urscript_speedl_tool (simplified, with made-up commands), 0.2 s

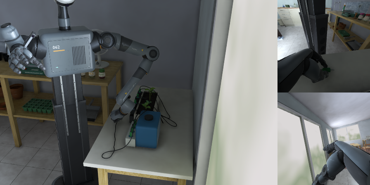R -406 361 992, 76 47 -45, -24 -44 -87, 96, tips 17 -13 122, 29 106 123, 6 107 125, -18 107 121. L -130 962 1604, 16 82 55, 99 -17 -5, 1, tips 16 -34 123, 25 -59 125, 6 -44 70, -13 -40 62. Base. Camera 997, 0 43 90, 100 -1 0

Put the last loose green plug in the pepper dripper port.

right: speedl(in_tool([0.000, 0.000, 0.000, 0.00, 0.00, 0.00]), a=5)
right: rq_move(0)
right: set_thumb([0.000, 0.000, 0.000])
right: set_index([0.000, 0.000, 0.000])
right: set_middle([0.000, 0.000, 0.000])
right: set_ring([0.000, 0.000, 0.000])
left: speedl(in_tool([0.039, 0.014, -0.058, 0.00, 0.00, 0.00]), a=5)
left: rq_move(255)
left: set_thumb([0.000, 0.000, 0.000])
left: set_index([0.000, 0.000, 0.000])
left: set_middle([0.000, 0.000, -0.013])
left: set_ring([0.000, -0.005, -0.008])
set_base([0.000, 0.000, 0.00])
